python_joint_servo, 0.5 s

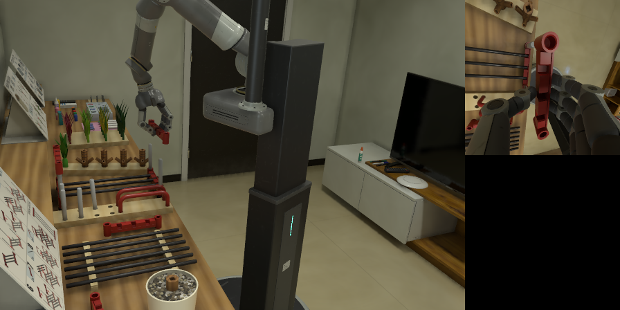R joints -61 49 -46 119 22 47 91, 460 103 268, -10 -25 -96, -34 -90 27, 20, tips 0 -23 176, 30 20 178, 0 20 178, -30 20 178. Torso joints 948. Base. Camera -872 1225 846, 59 -72 -36, -75 -65 6
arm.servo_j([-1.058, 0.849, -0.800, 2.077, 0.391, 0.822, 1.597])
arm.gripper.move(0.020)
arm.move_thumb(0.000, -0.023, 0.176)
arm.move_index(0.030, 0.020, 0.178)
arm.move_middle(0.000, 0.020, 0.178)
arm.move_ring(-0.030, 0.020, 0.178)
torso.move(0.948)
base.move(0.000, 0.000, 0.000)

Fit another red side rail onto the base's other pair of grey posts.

arm.servo_j([-1.001, 0.964, -0.734, 2.032, 0.502, 0.777, 1.647])
arm.gripper.move(0.005)
arm.move_thumb(0.000, -0.015, 0.173)
arm.move_index(0.030, 0.017, 0.177)
arm.move_middle(0.000, 0.017, 0.177)
arm.move_ring(-0.030, 0.017, 0.177)
